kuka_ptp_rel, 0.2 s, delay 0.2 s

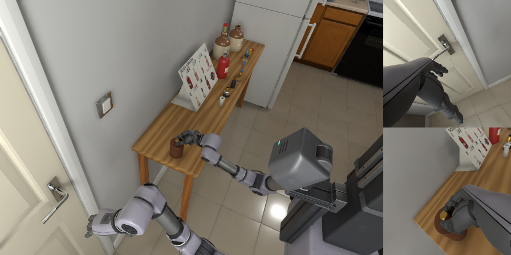R joints 15 22 106 -1 -69 103, 609 -421 889, 76 33 -56, 27 -95 -19, 6, tips 13 32 124, 22 60 125, 5 45 62, -12 43 56, -28 40 51. L joints 58 -19 89 -19 -110 0, 628 148 1061, 0 0 -100, -100 0 0, 96, tips 15 12 123, 26 -105 124, 5 -106 125, -16 -106 122, -40 -102 103. Torso joints 415. Base. Camera 352 398 1892, 16 -68 -72, -94 -32 9

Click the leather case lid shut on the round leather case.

R: GRIP(0.0)
R: SET_thumb({thumb_x 0.1, thumb_y -3.1, thumb_z 1.0})
R: SET_index({index_x 0.0, index_y 2.7, index_z 1.1})
